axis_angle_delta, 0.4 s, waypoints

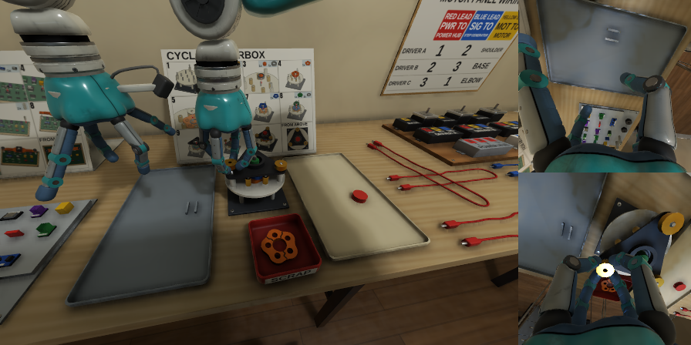R 428 -8 108, 1 0 -100, -38 -92 0, 19, tips 0 -16 123, 17 0 123, 0 17 123, -15 0 123. L 428 156 131, 0 1 -100, -57 -82 -1, 62, tips 0 37 123, 96 0 108, 0 -38 123, -95 0 110. Base. Head -10 38. Camera 162 -15 290, 77 -14 -62, -18 -98 0

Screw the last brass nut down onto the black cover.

right position: 0.0 0.0 -0.2; rotation: -0.11 -0.17 -0.98 0.1; gripper: 0.4; thumb: 0.0 1.3 -0.7; index: -2.0 0.4 -1.1; middle: 0.0 -1.6 -0.8; ring: 2.1 0.4 -1.2
left position: 0.0 0.0 0.0; gripper: 6.2; thumb: 0.0 0.0 0.0; index: 0.0 0.0 0.0; middle: 0.0 0.0 0.0; ring: -0.2 0.0 -0.2
base: 0.0 0.0 0.0
